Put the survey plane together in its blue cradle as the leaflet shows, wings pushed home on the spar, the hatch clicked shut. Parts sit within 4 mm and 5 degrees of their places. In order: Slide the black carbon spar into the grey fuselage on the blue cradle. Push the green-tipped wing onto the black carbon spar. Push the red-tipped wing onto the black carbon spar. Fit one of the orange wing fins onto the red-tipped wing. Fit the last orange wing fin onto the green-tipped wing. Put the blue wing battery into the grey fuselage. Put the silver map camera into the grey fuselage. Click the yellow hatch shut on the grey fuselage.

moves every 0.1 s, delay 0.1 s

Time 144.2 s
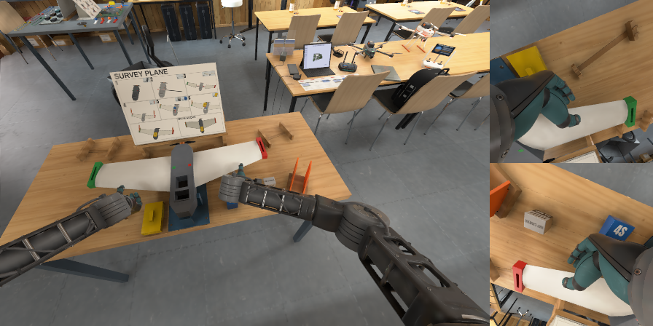C553 R498656356506521598499598479033t515523624i521571626m504571626r488571621e574616284 L388652326454526585490403524033t515477624i521429625m504429625r488429621e381572222 E483552

R511462492 L499468495e495485490
R505464494 L500482497e498489495
R503473496 L500492499
R501485497
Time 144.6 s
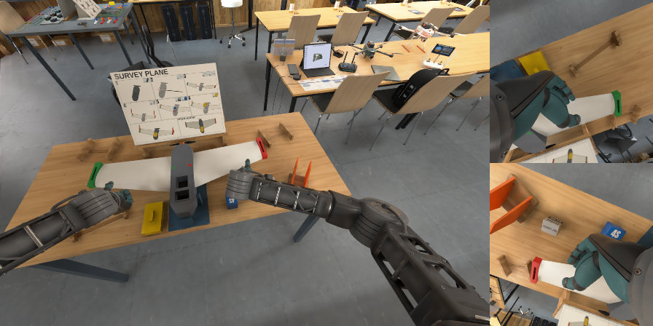C552 R501641359507521598498598479033t515523624i521571626m504571626r488571621e578611291 L385638332455526585490403524033t515477624i521429625m504429625r488429621e374565225 E483552

hold
hold
R500500501
hold
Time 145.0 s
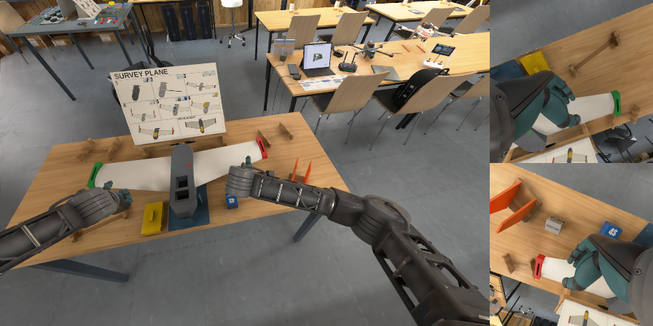C553 R504639352506521598499598479033t515523624i521571626m504571626r488571621e582611286 L388639323454526585490403524033t515477624i521429625m504429625r488429621e378565216 E483552

L501500499
L506499496
L514498492
L527497485
L538496479
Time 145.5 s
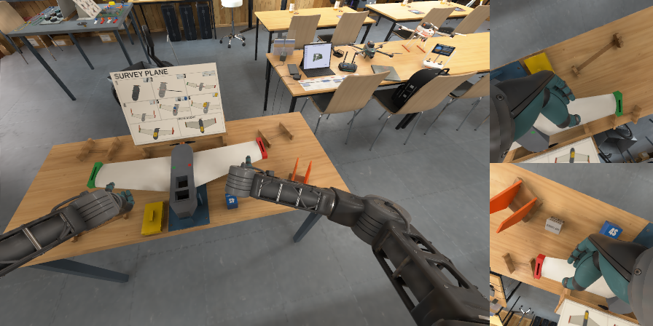C553 R504639352506521598499598479033t515523624i521571626m504571626r488571621e582611286 L392638321454526585490404524033t515477624i521429625m504429625r488429621e378565216 E483552

L540496477
L536496480
L525497486
L517498491
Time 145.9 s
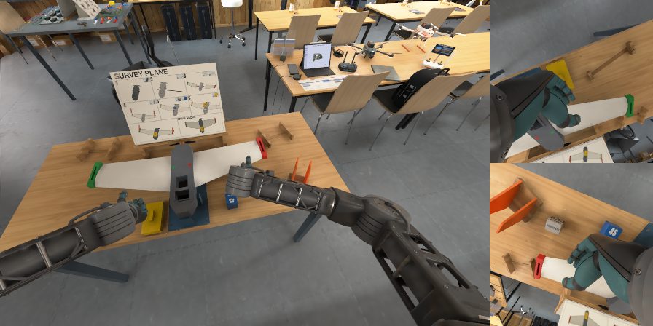C553 R504639352506521598499598479033t515523624i521571626m504571626r488571621e582611286 L407637312454526585490403524033t515477624i521429625m504429625r488429621e378565216 E483552

L518498489
L525497485
L530497483e506495510
L529497484e507497511
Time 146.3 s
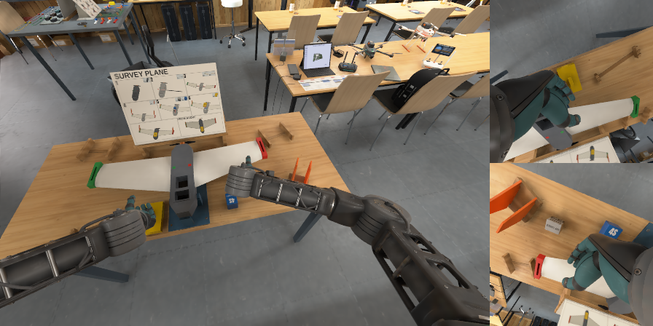C553 R504639352506521598499598479033t515523624i521571626m504571626r488571621e582611286 L416636307454526585490404524033t515477624i521429625m504429625r488429621e379565218 E483553

L522498488e506499509
L516499491e505501507
L520497488
L529496483
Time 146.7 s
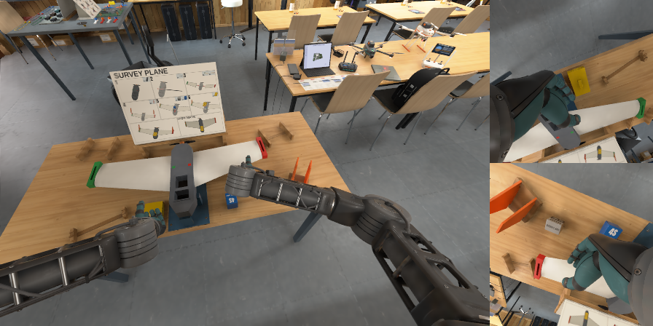C553 R504638352506521598499598479033t515523624i521571626m504571626r488571621e582611286 L424635303454526585490404524033t515477624i521429625m504429625r488429621e381563222 E483553

L538497478
L541496477
L534496482
L522498488
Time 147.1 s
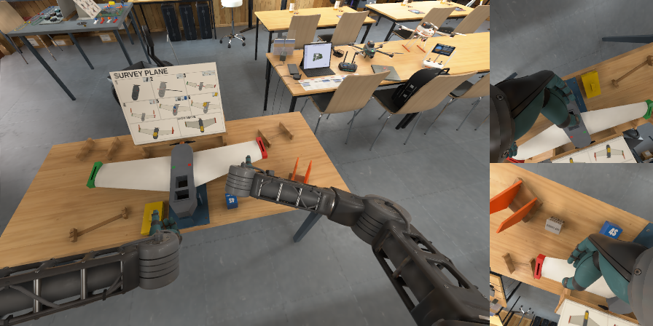C553 R504638352506521598499598479033t515523624i521571626m504571626r488571621e582611286 L439633294454526585490404524033t515477624i521429625m504429625r488429621e385564228 E483552

L510499494
hold
L500500500
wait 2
B500500497
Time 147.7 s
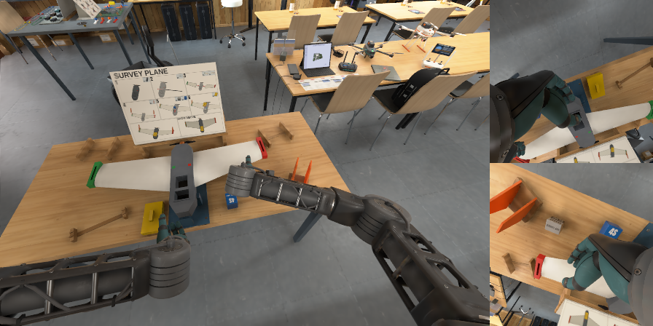C553 R504638352506521598499598479033t515523624i521571626m504571626r488571621e582611286 L443633292454526585490404524033t515477624i521429625m504429625r488429621e388564232 E483552

B500500489
B500501478
B500501465
B500500453
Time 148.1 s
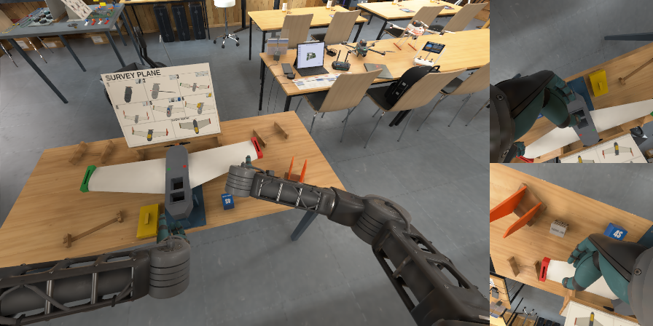C553 R506639357506521598499598479033t515523624i521571626m504571626r488571621e583612292 L446634297454526585490404524033t515477624i521429625m504429625r488429621e390565236 E483552

B500499442
B500500434
B500500427
B500500421
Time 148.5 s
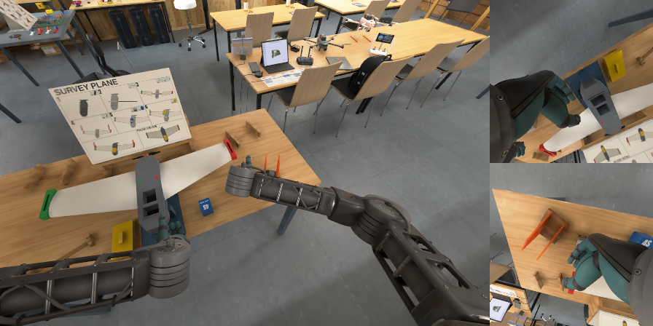C553 R507637352508521597498598479033t515523624i521571626m504571626r488571621e581610287 L445631294455526585490404524033t515477624i521429625m504429625r488429621e388563231 E483552

B500500417
B500500416
B500500417
B500500419
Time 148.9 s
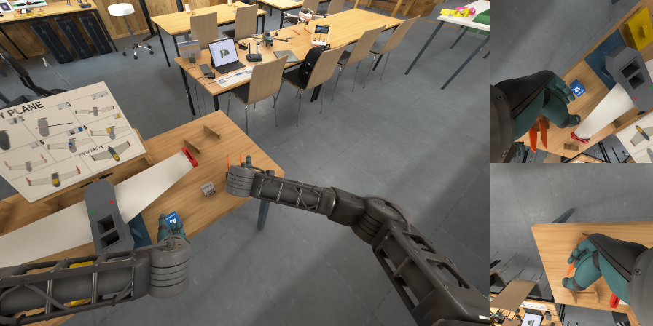C553 R506640356508521597498598479033t515523624i521571626m504571626r488571621e579613290 L443634298456526586490404525033t515477624i521429625m504429625r488429621e385566236 E483552

B500500423
B500500429
B500500437
B500500447
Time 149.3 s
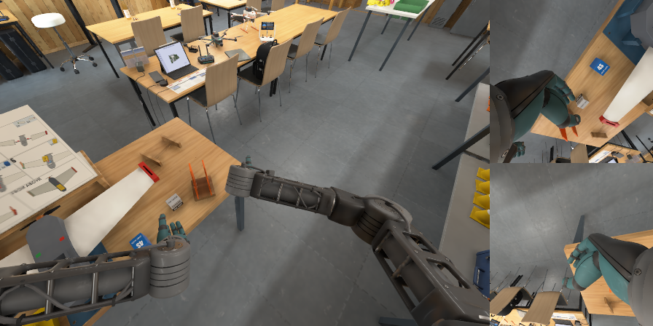C553 R509640356508521597498598479033t515523624i521571626m504571626r488571621e583613290 L447634297455526586490404525033t515477624i521429625m504429625r488429621e389566236 E483552

B500500458
B500500470
B500500482
hold
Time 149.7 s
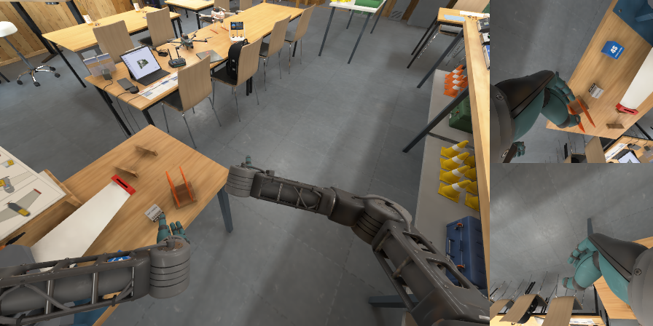C552 R502638358506521598499598479033t515523624i521571626m504571626r488571621e579610292 L441632298454526585490404524033t515477624i521429625m504429625r488429621e386563237 E483552

hold
hold
hold
hold
E505500
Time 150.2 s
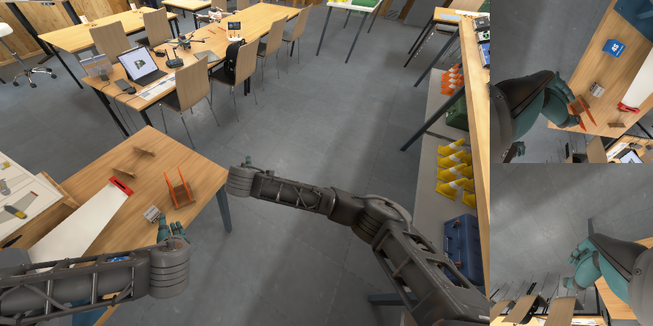C552 R501638358505521598499598479033t515523624i521571626m504571626r488571621e579610292 L441632297453526584489404524033t515477624i521429625m504429625r488429621e386563237 E483552

E524501
E556503
E591505
E620506
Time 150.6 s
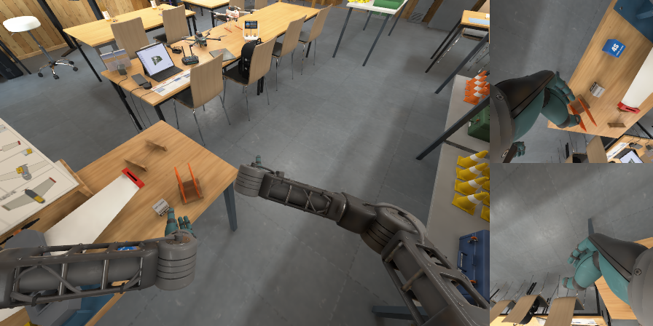C552 R510637357513521597497598479033t515523624i521571626m504571626r488571621e583610286 L446632301460526588491404525033t515477624i521429625m504429625r488429621e386563245 E490553

E634507
E631507
E611506
E577504
